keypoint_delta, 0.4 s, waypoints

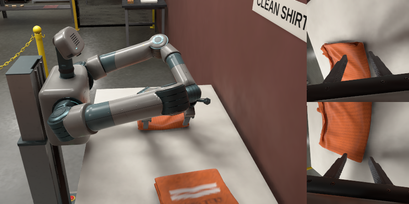R -48 849 1354, -5 83 56, 7 56 -82, 69. L 158 849 1384, -5 83 56, 7 56 -82, 68. Base. Camera 1733, 0 48 88, 100 1 0

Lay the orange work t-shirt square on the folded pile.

R503544472498448528496479555 L503545472495478554497447528 B500500500
